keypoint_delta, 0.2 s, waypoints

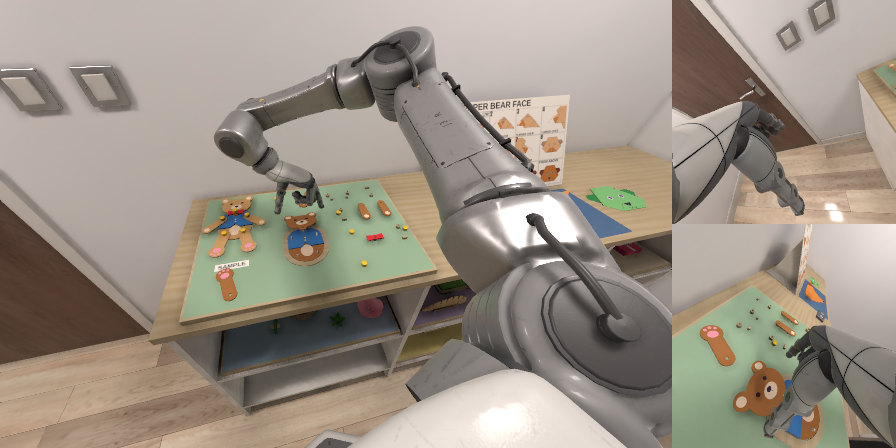R -96 415 530, 0 100 -1, 99 1 17, 71, tips 9 -9 133, 16 109 135, 6 47 80, -11 43 71. L -594 166 121, 0 100 0, 58 0 -82, 104, tips 9 10 133, 25 -112 135, 6 -113 135, -11 -113 131. Base. Head -35 42. Camera 500, 0 67 74, 100 0 0

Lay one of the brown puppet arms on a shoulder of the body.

R555500514522500504477500496t503516499i500484498m500500500r500500500 L500500500500500500500500500 B500500500
